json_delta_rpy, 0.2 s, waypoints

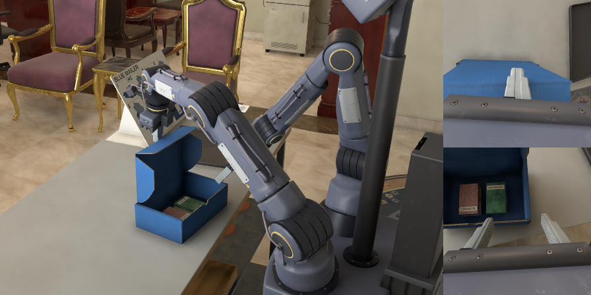R 436 -107 133, 59 2 -81, 3 -100 0, 79. L 623 -11 239, 22 -24 -95, -1 -97 24, 0. Base. Camera -312 1181 945, 46 -77 -44, -85 -52 2

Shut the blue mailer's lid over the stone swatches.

{"right": {"position": {"x": -22.2, "y": 31.3, "z": -29.9}, "rotation": {"roll": -0.3, "pitch": 6.7, "yaw": -1.9}, "grip": 1.00}, "left": {"position": {"x": -5.0, "y": -0.5, "z": -9.6}, "rotation": {"roll": -0.1, "pitch": -0.4, "yaw": -0.2}}, "base": {"forward": -0.3, "left": 0.6, "turn_left": 0.0}}
